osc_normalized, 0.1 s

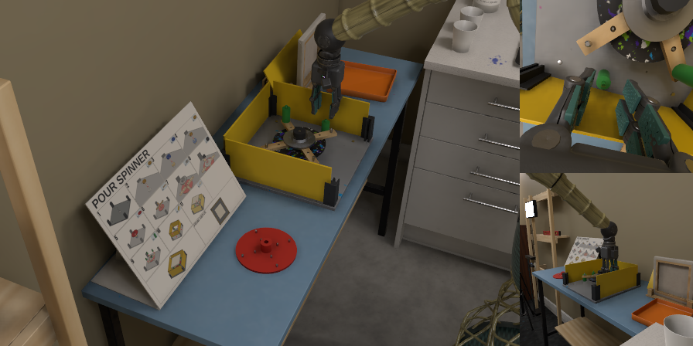R 766 -198 97, 1 0 -100, 100 -4 1, 40. Base. Camera 331 1327 1173, 30 -71 -64, -92 -38 -1

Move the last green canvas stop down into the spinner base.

[0.103, 0.046, 0.092, 0.000, 0.000, 0.000, 0.17, 0.000, 0.000, 0.000]
